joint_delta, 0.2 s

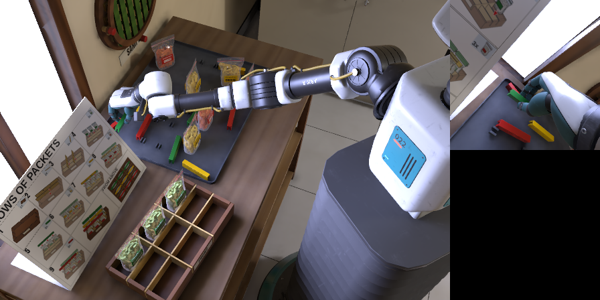R joints 19 42 53 18 -38 29, 467 -680 880, 10 -12 -99, 74 -65 15, 8, tips 16 35 126, 22 59 124, 4 57 122, -10 40 66, -21 39 59. Torso joints 441. Base. Camera 611 304 2044, -26 -52 -82, -89 45 0

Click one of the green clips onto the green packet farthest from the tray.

R462553613536417533492t502528489i499489496m500488493l500500500 B500500500
